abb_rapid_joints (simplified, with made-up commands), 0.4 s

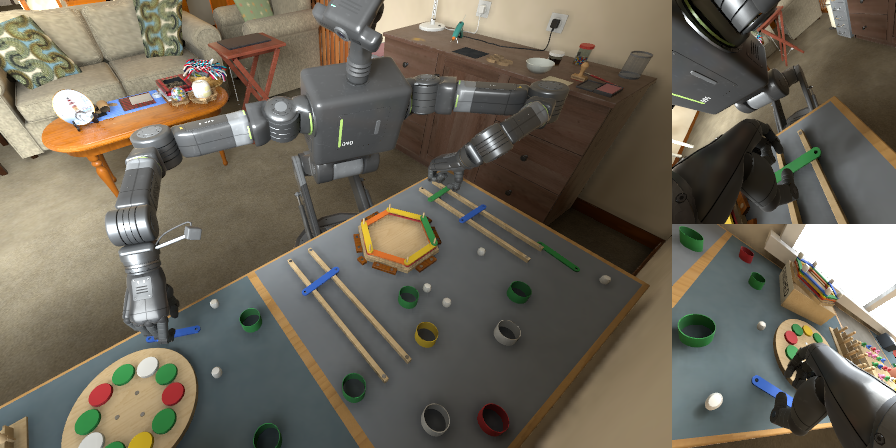R joints 81 88 -63 89 85 -56 8, 526 -565 33, 0 0 -100, 99 -11 0, 12, tips 17 27 106, 17 67 108, 7 43 74, -10 40 66, -21 39 59. L joints 111 56 -92 124 130 -91 -91, 318 187 40, 0 0 -100, 93 36 0, 13, tips 18 -27 107, 17 -67 108, 6 -43 74, -10 -41 66, -21 -39 59. Torso joints 118. Base. Camera 940 -333 637, -68 20 -70, 31 95 -3
T_ROB_R: MoveAbsJ [80.9,88.3,-62.5,88.9,84.6,-55.6,7.9], v10, fine, tool0;
T_ROB_R: g_MoveTo 12.5;
T_ROB_R: Set_thumb [17.3,27.4,106.4];
T_ROB_R: Set_index [17.4,66.6,107.9];
T_ROB_R: Set_middle [6.5,43.2,74.1];
T_ROB_R: Set_ring [-9.6,40.2,65.9];
T_ROB_R: Set_little [-21.3,39.4,59.2];
T_ROB_L: MoveAbsJ [110.5,56.0,-92.1,123.9,130.0,-90.9,-90.9], v10, fine, tool0;
T_ROB_L: g_MoveTo 13.3;
T_ROB_L: Set_thumb [17.8,-26.6,106.6];
T_ROB_L: Set_index [17.3,-66.6,107.5];
T_ROB_L: Set_middle [6.2,-43.2,73.7];
T_ROB_L: Set_ring [-9.8,-40.7,65.5];
T_ROB_L: Set_little [-21.4,-39.4,59.1];
Set_torso [118.2];
Set_base [0.0,0.0,0.0];

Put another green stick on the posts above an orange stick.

T_ROB_R: MoveAbsJ [81.0,88.3,-62.4,88.9,84.6,-55.8,7.8], v10, fine, tool0;
T_ROB_R: g_MoveTo 12.7;
T_ROB_R: Set_thumb [17.3,26.7,106.4];
T_ROB_R: Set_index [17.4,66.6,107.8];
T_ROB_R: Set_middle [6.5,43.2,74.2];
T_ROB_R: Set_ring [-9.7,39.9,66.0];
T_ROB_R: Set_little [-21.5,39.8,58.7];
T_ROB_L: MoveAbsJ [109.8,56.0,-92.4,123.9,129.2,-90.5,-91.2], v10, fine, tool0;
T_ROB_L: g_MoveTo 13.1;
T_ROB_L: Set_thumb [17.7,-26.2,107.1];
T_ROB_L: Set_index [17.1,-66.2,107.4];
T_ROB_L: Set_middle [6.2,-43.4,73.7];
T_ROB_L: Set_ring [-9.7,-40.5,65.1];
Set_base [0.0,0.1,0.0];
